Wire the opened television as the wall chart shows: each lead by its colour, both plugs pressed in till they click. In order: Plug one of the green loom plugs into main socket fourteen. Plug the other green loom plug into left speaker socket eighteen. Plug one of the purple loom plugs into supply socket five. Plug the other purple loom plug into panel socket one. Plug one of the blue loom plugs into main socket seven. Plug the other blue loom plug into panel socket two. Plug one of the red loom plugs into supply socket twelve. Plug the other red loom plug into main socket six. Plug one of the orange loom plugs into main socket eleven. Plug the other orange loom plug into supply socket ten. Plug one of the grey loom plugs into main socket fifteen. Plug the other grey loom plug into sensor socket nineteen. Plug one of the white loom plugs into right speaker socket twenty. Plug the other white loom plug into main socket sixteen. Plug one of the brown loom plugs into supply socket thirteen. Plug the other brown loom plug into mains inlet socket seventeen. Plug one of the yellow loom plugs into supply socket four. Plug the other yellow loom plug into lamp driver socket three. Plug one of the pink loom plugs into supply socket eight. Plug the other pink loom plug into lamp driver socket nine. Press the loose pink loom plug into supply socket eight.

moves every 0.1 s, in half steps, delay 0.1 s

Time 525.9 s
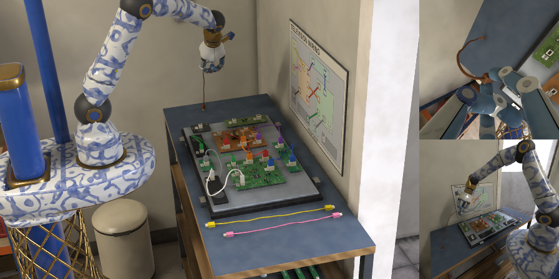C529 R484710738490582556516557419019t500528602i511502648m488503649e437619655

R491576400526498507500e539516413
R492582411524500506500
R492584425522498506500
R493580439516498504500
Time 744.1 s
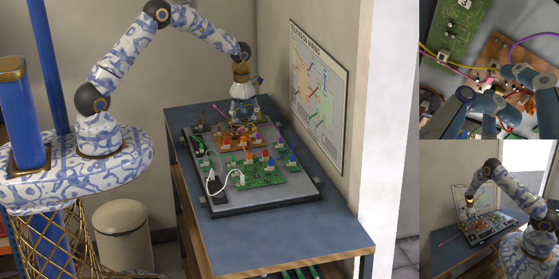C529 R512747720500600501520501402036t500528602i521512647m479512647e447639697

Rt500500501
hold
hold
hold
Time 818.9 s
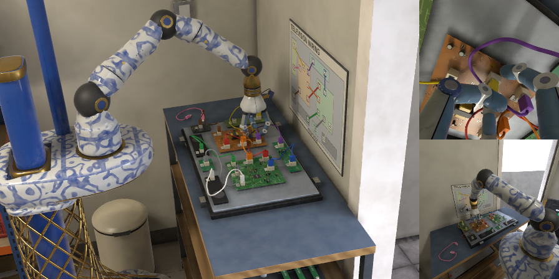C529 R521756709500600501520501402026t500513613i522512647m478512647e451651705

hold
R499504499
R500500497m501500501
R500492497
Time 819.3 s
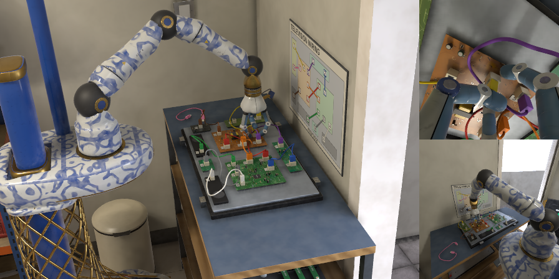C529 R521756709500600501519501402025t500512614i522512646m478512647e451651705

R500482497
R499468499m500500499
R499456499
R500458500
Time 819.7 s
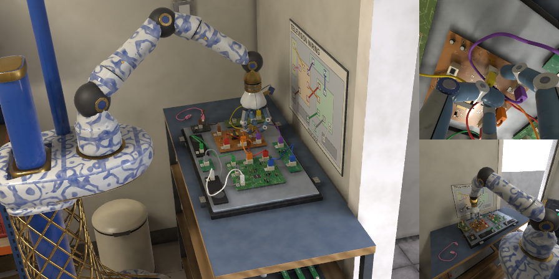C529 R521750708500600501519501402023t500510618i522512646m479512647e450648704

R501466501
R500480500
hold
hold
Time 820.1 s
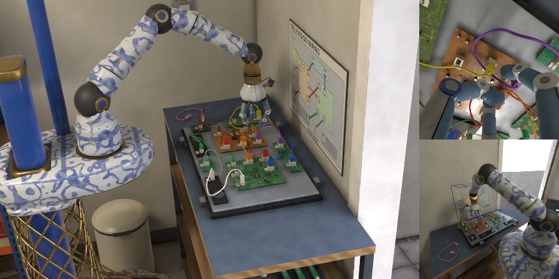C529 R521744708500600501519501402024t500510618i522512646m479512646e448645703

hold
R501496496
R502488489
R505472480
R505454474500498500500
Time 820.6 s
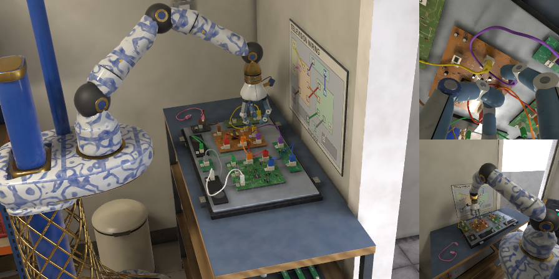C529 R521741706500600501519501402024t500510618i522512646m479512646e448643702

R500436476501494499500
R498424482503488497500
R493424490504480496500e474462481
R489434500504476496500
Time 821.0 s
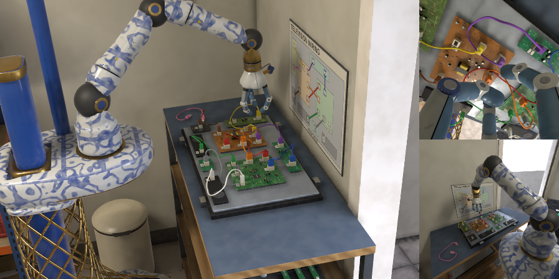C529 R521726702503600503529502404023t500510618i522512646m479512646e443635697

R488454508504478496500
R490472507504482496500
R496488504
hold
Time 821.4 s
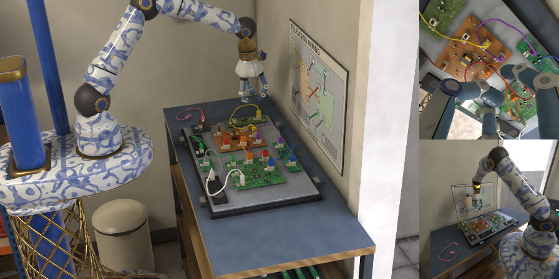C529 R519719704506600506541503409024t500510618i522512646m479512646e439630695

hold
hold
B500499500
B500494500
R500500500 B500485500
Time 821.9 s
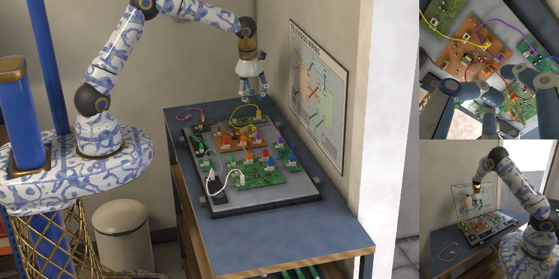C529 R519719703505600506540503409024t500510618i522512646m479512646e439630694

B499474499
B499464499
B499457499
B499451499
